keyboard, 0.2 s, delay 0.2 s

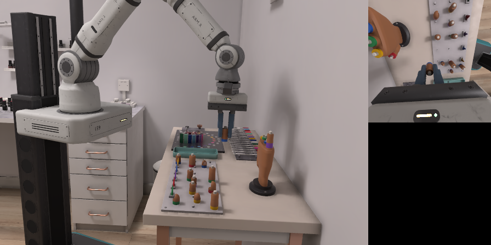R 129 234 902, -1 100 0, -100 -1 6, 17. Base. Camera 361, 1 22 98, 100 -3 0

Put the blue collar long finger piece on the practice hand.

> d23 r22 s35 x17
